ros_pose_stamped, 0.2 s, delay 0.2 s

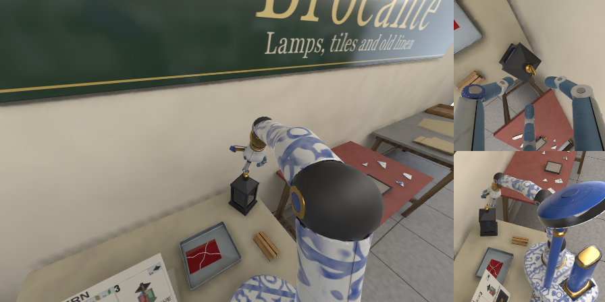R 573 142 366, 36 10 -93, 86 -42 29, 60, tips 0 -38 147, 33 19 147, -32 19 147. Base. Camera 27 165 826, 80 13 -58, 16 -99 0
pose: {position: {x: 0.5731, y: 0.1419, z: 0.3663}, orientation: {x: 0.823, y: 0.535, z: 0.181, w: 0.057}}
gripper: {position: 0.0595}
thumb: {thumb_x: 0.0000, thumb_y: -0.0378, thumb_z: 0.1466}
index: {index_x: 0.0329, index_y: 0.0188, index_z: 0.1467}
middle: {middle_x: -0.0325, middle_y: 0.0189, middle_z: 0.1466}
base: {forward: 0.0000, left: 0.0000, turn_left: 0.000}

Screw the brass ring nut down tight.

finished: true
